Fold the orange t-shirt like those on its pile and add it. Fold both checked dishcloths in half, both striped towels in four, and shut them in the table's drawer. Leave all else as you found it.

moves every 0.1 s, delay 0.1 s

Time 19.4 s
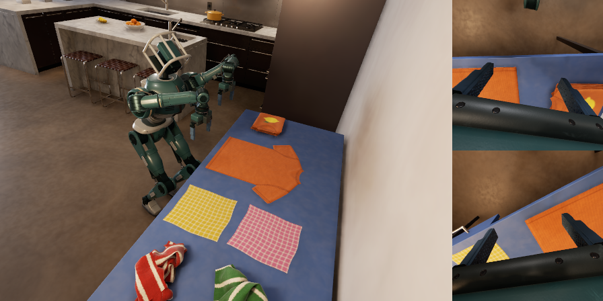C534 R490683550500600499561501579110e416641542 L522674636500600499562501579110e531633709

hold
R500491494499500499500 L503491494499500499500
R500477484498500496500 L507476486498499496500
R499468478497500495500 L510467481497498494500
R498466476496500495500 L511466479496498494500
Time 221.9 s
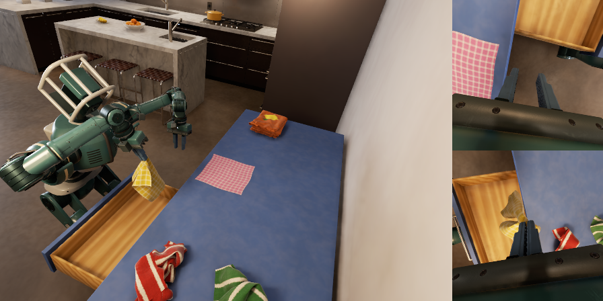C534 R443656459537592515588471464002e369633400 L466689527503598480408511538034e449657608

R535486511497501494500 L518489517500500498500
R534492511498500495500 L518489517
R533496512499500496500 L518489517499500499500
R534499512499500496500 L518490518499500499500
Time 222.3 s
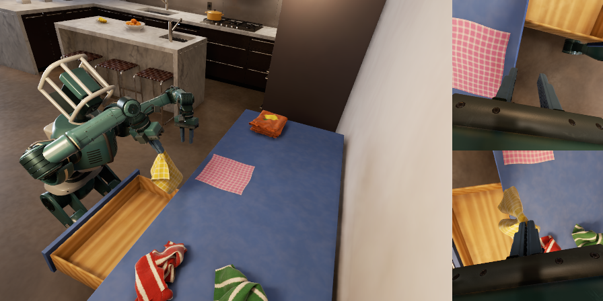C534 R458650464543589512586463465002e379628410 L475684534505598479408513538036e447658611

R534500512499500496500 L518490518500500498500e495497505
R535500512499500497500 L517490518500500498503
R534500512499500497500 L516491517
R533500511499500497500 L516492516
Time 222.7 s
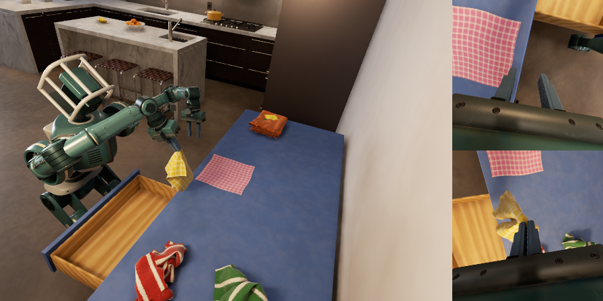C534 R474650469547588510584459466002e389628419 L483680542507597478409515538039e445657613

R530500510499500497500 L515492514500500499500
R527500509499500497500 L513493513
R523500508 L511495512500500499500
R520500507499501498500 L510496510
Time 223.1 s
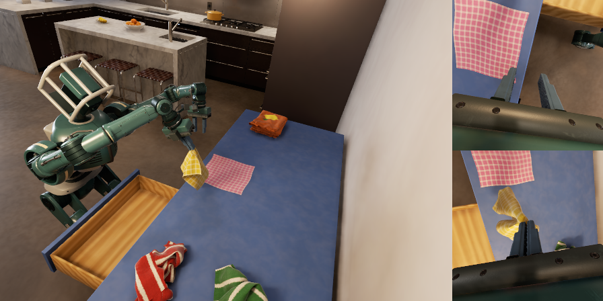C534 R486650473550586509583455466002e398630429 L489677548508597478409516538039e445658614

R517500506 L508497508500500499500
R513500505500500498500 L506497506
R508500502 L503498504
hold
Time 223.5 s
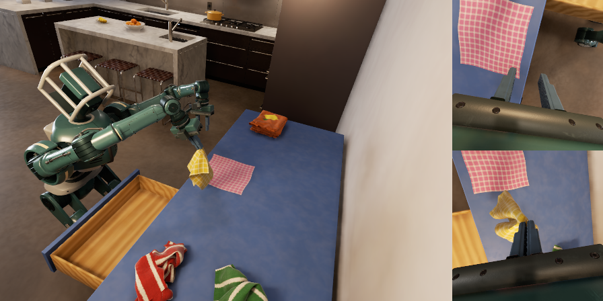C534 R493650475552585508582453466002e403631436 L492675551509597478409517538039e445658614

R500500500 L500500500
hold
hold
hold
